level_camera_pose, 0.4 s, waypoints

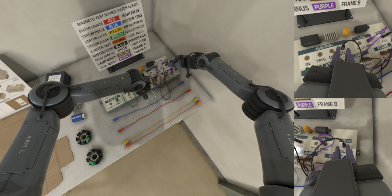R 159 648 542, -52 68 51, 69 -1 72, 20. L -37 648 428, -7 68 73, 100 1 9, 20. Base. Head -3 66. Camera 736, 0 92 40, 100 0 0
R540662385448568551569499572020 L491662357493568573600501509020 B500500500 E500500

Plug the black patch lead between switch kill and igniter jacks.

R551651367467588535542481589020 L489651330494588546596517480020 E499500
